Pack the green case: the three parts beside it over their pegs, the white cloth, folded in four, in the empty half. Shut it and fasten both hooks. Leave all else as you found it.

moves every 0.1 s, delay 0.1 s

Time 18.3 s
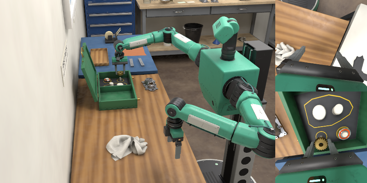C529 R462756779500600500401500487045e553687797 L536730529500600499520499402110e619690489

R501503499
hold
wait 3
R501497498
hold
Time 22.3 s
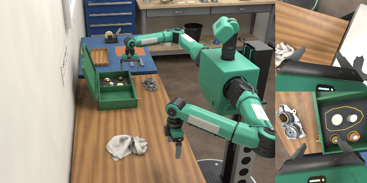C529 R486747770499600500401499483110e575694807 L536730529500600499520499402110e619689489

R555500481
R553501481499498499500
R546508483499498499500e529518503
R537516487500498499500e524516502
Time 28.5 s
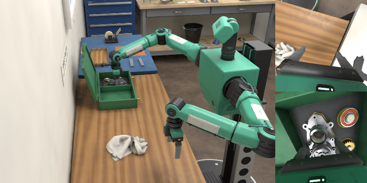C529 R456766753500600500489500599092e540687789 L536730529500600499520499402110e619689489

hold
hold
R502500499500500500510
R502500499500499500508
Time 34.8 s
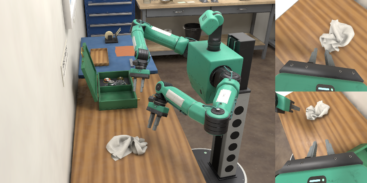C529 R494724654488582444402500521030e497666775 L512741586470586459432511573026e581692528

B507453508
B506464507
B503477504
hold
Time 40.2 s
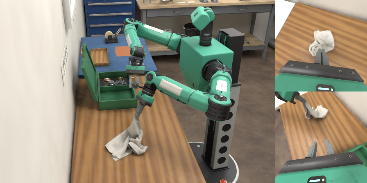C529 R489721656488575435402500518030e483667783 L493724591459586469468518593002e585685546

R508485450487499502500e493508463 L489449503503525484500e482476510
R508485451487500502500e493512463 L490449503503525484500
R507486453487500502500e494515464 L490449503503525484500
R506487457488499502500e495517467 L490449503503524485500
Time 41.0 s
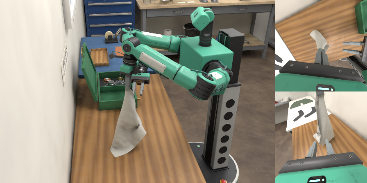C529 R494711618486551415401500516030e480675755 L483680592495600499547503588002e566659561

L499488501e494487510
L501496500500502499500
L501499501
hold
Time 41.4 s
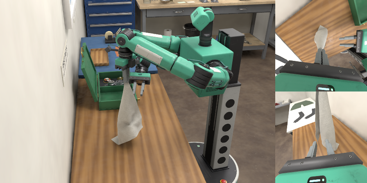C529 R495711618486550415401500516030e480675755 L483676592500600500554500584002e565655563

hold
hold
R501499502
R501499502 L501499502
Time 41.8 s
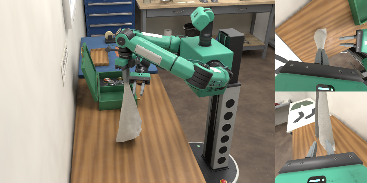C529 R495711618486550415401500516030e480675755 L483676592500600500553500584002e565655563

hold
hold
hold
hold
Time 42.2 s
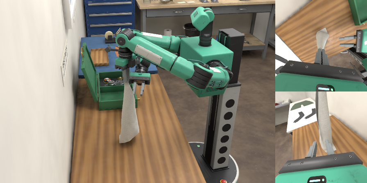C529 R495711618486550415401500516030e480675755 L483676592500600500553500585002e565655563

hold
hold
hold
hold
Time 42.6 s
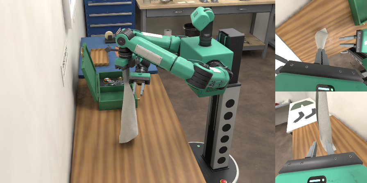C529 R495711618486550415401500516030e480675755 L483676592500600500553500585002e565655563

hold
hold
hold
hold
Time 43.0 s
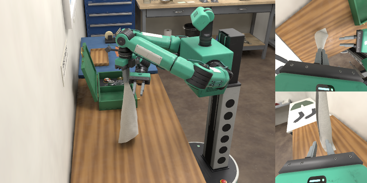C529 R495711618486550415401500516030e480675755 L483676592500600500553500585002e565655563

hold
hold
hold
hold
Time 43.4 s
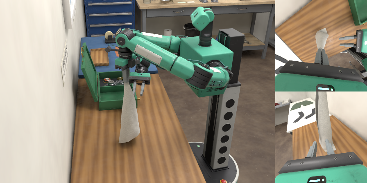C529 R495711618486550415401500516030e480675755 L483676592500600500553500585002e565655563

hold
hold
hold
hold
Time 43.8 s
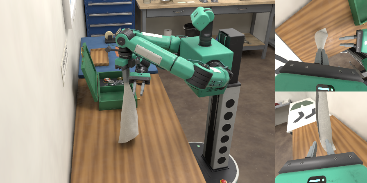C529 R495711618486550415401500516030e480675755 L483676592500600500553500585002e565655563

hold
hold
hold
hold
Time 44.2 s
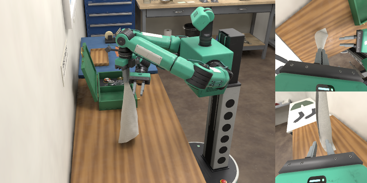C529 R495711618486550415401500516030e480675755 L483676592500600500553500585002e565655563

hold
hold
hold
hold
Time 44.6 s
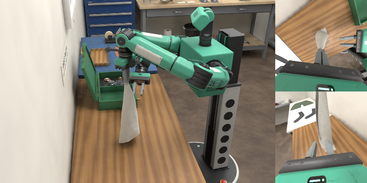C529 R495711618486550415401500516030e480675755 L483676592500600500553500585002e565655563

hold
hold
hold
hold
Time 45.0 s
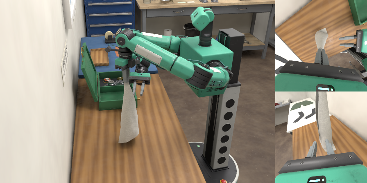C529 R495711618486550415401500516030e480675755 L483676592500600500553500585002e565655563

hold
hold
hold
hold
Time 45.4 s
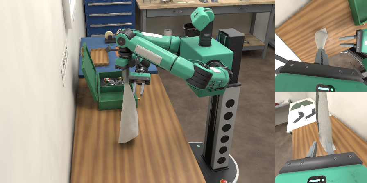C529 R495711618486550415401500516030e480675755 L483676592500600500553500585002e565655563

hold
hold
hold
hold
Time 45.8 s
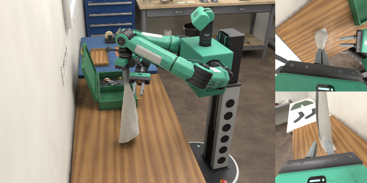C529 R495711618486550415401500516030e480675755 L483676592500600500553500585002e565655563

hold
hold
R502495495499504500500
R503491487500509500500
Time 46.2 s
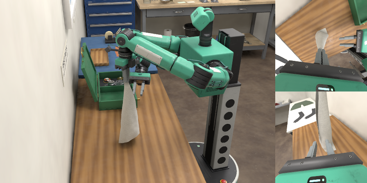C529 R495710617484550415402500518030e480676754 L483676592500600500553500585002e565655563

R505486478500515500500
R507481473500519501500
R508481471500520501500e514486450
R507481473499519500500e517484452
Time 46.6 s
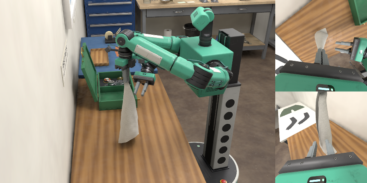C529 R497704606464550422409500542030e484672736 L483676592500600500553500585002e565655563

R505485480499515500500
R504490488500510500500
R502494495500505501500
hold
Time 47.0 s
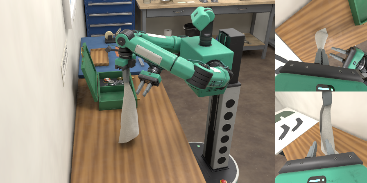C529 R499699599452550428417500556030e488668725 L483676592500600500553500585002e565655563

hold
hold
hold
hold
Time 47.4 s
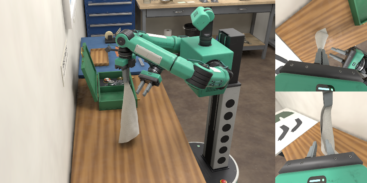C529 R499699599451550428417500556030e489668724 L483676592500600500553500585002e565655563

hold
R501499501
hold
hold
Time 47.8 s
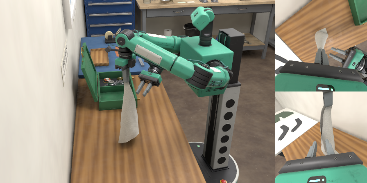C529 R499699599451550428417500556030e489668724 L483676592500600500553500585002e565655563

hold
hold
hold
hold
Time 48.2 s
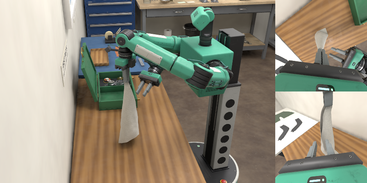C529 R499699599451550428417500556030e489668724 L483676592500600500553500585002e565655563

hold
hold
hold
hold
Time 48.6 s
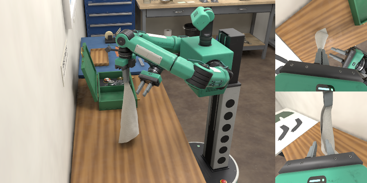C529 R499699599451550428417500556030e489668724 L483676592500600500553500585002e565655563

hold
hold
hold
R497499491
R493499481
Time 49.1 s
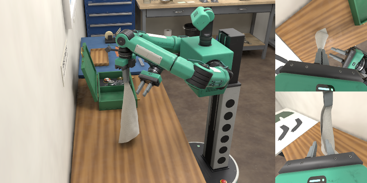C529 R498699599451550428417500556030e489668724 L483676592500600500553500585002e565655563

R490501477
R488502478
R487502479
R488505482500500500490
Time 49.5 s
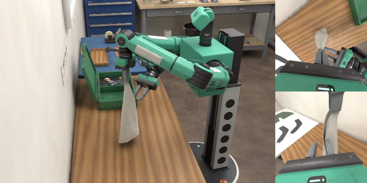C529 R494700588451550428417499556030e492670717 L483676592500600500553500585002e565655563

R494516490
R501527499e499515495
R505532504499500500500e497516499
R506533506
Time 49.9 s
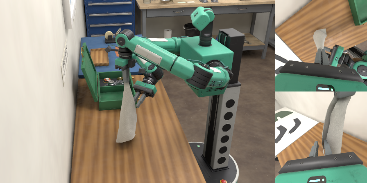C529 R492709584451550429417499556020e493675713 L483676592500600500553500585002e565655563

R506534507
R506535508
R505534508
R505533508e497520501
